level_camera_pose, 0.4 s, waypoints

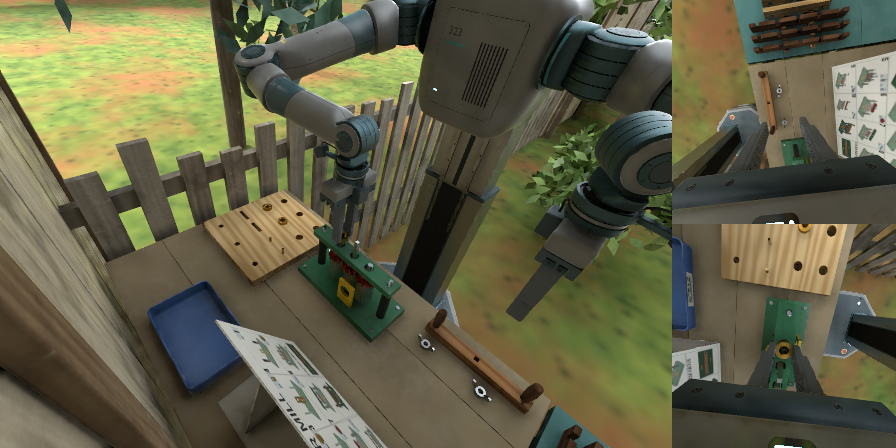R 62 523 563, 0 100 0, 73 0 68, 30. L 338 389 292, 0 100 0, -74 0 -68, 58. Base. Camera 683, 6 66 75, 100 -9 0
R515631391500600500573500568030 L585597323500600500426500432058 B500500500

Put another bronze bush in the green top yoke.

R515634391500600500573500568000
